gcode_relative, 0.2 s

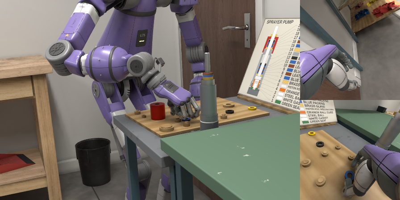R 496 -187 787, -5 34 -94, 99 16 0, 21, tips 17 22 107, 17 72 108, 6 43 74, -10 40 66. L 197 276 435, 0 0 -100, -100 1 0, 34, tips 15 -22 124, 21 -72 125, 4 -71 126, -12 -72 122. Base. Camera 1365 -990 1121, -78 59 -22, 62 78 -7

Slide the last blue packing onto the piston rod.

T1 G91 G1 X-0.7 Y-0.6 Z-8.0 A0.0 B0.0 C0.0 S16.2
T1 M100 (thumb) 0.1 5.0 0.0
T1 M100 (index) 0.0 -4.5 0.1
T2 G91 G1 X0.0 Y0.0 Z0.0 A0.0 B0.0 C0.0 S34.4
